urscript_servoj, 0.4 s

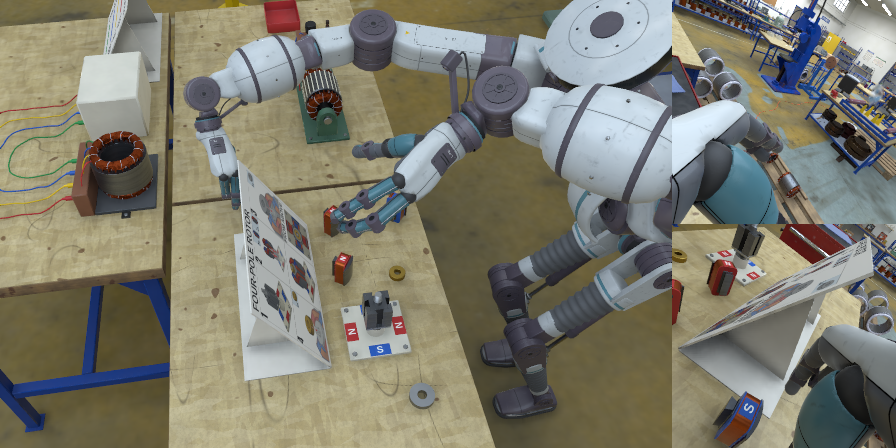R joints 125 23 -103 45 138 -80 -84, 916 -128 114, 0 -1 -100, -18 98 -1, 48, tips 21 11 153, 21 105 155, 9 54 93. L joints 33 131 28 124 -104 67 -26, 668 324 576, 81 -27 -52, -30 -95 3, 119, tips 21 14 152, 30 -130 154, 6 -130 154. Torso joints 384. Base. Camera 760 989 1267, -6 -65 -76, -100 10 0
servoj([2.1870, 0.3935, -1.8040, 0.7837, 2.4028, -1.3893, -1.4712]) # right
rq_move(152) # right
set_thumb([0.021, 0.011, 0.153]) # right
set_index([0.021, 0.105, 0.155]) # right
set_middle([0.009, 0.054, 0.093]) # right
servoj([0.5780, 2.2951, 0.4821, 2.1678, -1.8089, 1.1651, -0.4615]) # left
rq_move(0) # left
set_thumb([0.021, 0.014, 0.152]) # left
set_index([0.030, -0.130, 0.154]) # left
set_middle([0.006, -0.130, 0.154]) # left
set_torso([0.384])
set_base([0.000, 0.000, 0.0000])

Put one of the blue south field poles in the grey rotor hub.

servoj([2.1941, 0.4078, -1.8269, 0.8171, 2.4194, -1.3669, -1.4692]) # right
rq_move(154) # right
set_thumb([0.021, 0.013, 0.153]) # right
set_index([0.021, 0.104, 0.155]) # right
set_middle([0.008, 0.054, 0.093]) # right
servoj([0.5788, 2.2946, 0.4821, 2.1677, -1.8082, 1.1652, -0.4624]) # left
set_base([0.000, 0.000, -0.0003])
